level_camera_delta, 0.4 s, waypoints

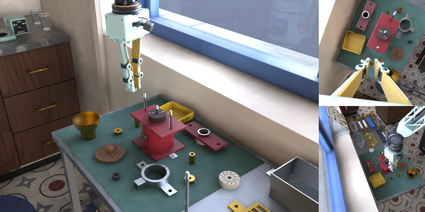R -100 497 1040, 1 100 -1, -59 0 -81, 18. Base. Camera 677, -1 49 87, 100 2 0

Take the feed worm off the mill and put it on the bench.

R466596546502500501482 B500500500
